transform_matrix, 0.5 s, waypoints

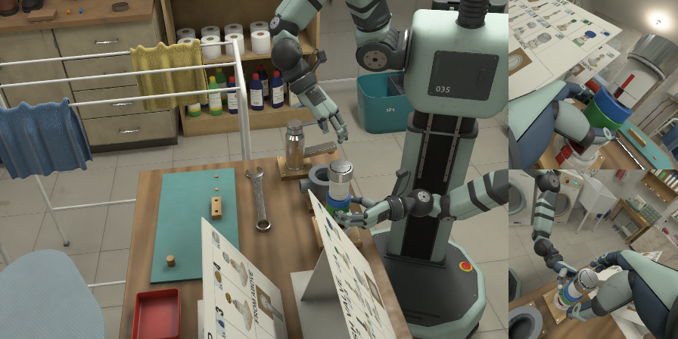R 357 -283 292, -19 18 -96, 69 73 0, 72, tips 12 -3 104, 20 82 105, 5 82 105, -8 34 56. L 407 -240 99, -11 -99 0, -99 11 -4, 51, tips 13 -7 105, 20 -70 105, 5 -70 105, -8 -36 46. Base. Camera 1326 -134 950, -74 -26 -62, -29 95 -6
right matrix: -0.700 0.688 -0.191 0.357 0.664 0.725 0.181 -0.283 0.263 0.000 -0.965 0.292; gripper: 0.072; thumb: 0.012 -0.003 0.104; index: 0.020 0.082 0.105; middle: 0.005 0.082 0.105; ring: -0.008 0.034 0.056
left matrix: -0.043 -0.993 -0.106 0.407 0.001 0.106 -0.994 -0.240 0.999 -0.043 -0.003 0.099; gripper: 0.051; thumb: 0.013 -0.007 0.105; index: 0.020 -0.070 0.105; middle: 0.005 -0.070 0.105; ring: -0.008 -0.036 0.046
base: 0.000 0.000 0.000

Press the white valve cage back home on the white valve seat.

right gripper: 0.073; ring: -0.008 0.034 0.055
left matrix: -0.043 -0.993 -0.107 0.407 0.001 0.107 -0.994 -0.240 0.999 -0.043 -0.003 0.090; gripper: 0.036; thumb: 0.016 -0.047 0.094; index: 0.019 -0.049 0.101; middle: 0.005 -0.050 0.100; ring: -0.008 -0.036 0.047
